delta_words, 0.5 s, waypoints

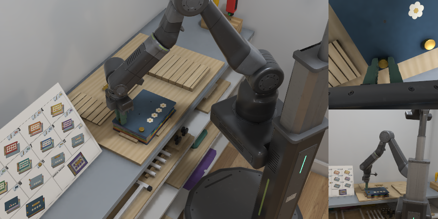R -164 1088 1080, 0 100 0, 62 0 -78, 19. Base. Camera 1961, 0 69 72, 100 1 0

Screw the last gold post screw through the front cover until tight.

R right 1 near 1 cw 12 open 15 B500500500
